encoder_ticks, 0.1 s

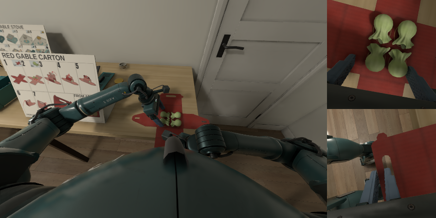R joints 44 34 -77 140 -128 84 6, 228 -12 14, 0 41 -91, 100 -1 0, 13. L joints 53 33 -63 106 -107 79 -27, 426 40 21, 1 -43 -90, -100 -2 0, 95. Torso joints 397. Base. Head 5 50. Camera 106 6 460, 64 5 -77, 8 -100 0
2548,2438,1176,3641,586,2998,2117,13,2649,2421,1334,3250,825,2950,1745,95,397,0,0,2048,2100,2621

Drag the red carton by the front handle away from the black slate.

2548,2438,1176,3641,586,2998,2117,28,2649,2421,1334,3250,825,2950,1745,95,397,0,0,2048,2098,2621
